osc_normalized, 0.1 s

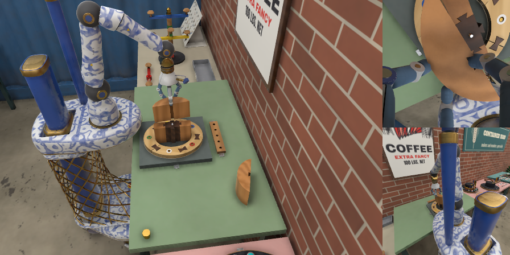R 384 3 237, 0 -3 -100, -86 -50 1, 48, tips 0 -29 145, 36 19 147, -22 14 145. Base. Camera 355 -1145 1068, 8 74 -67, 99 -13 -2

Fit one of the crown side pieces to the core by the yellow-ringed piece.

[0.010, 0.006, -0.014, -0.015, 0.014, -0.070, 0.54, 0.000, 0.000, 0.000, 0.000, 0.000, 0.000, 0.000, 0.000, 0.000, 0.000, 0.000, 0.000]
